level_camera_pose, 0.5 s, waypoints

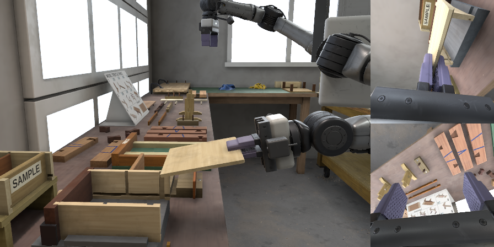R 111 -61 1475, 0 100 0, -39 0 -92, 94. L 93 172 586, -98 20 6, 20 98 -1, 5. Base. Camera 330, 0 20 98, 100 0 0
R528485619500600500461500408094 L523543397402520506520598499005 B500500500

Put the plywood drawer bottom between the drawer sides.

L529562389400500505500600500000
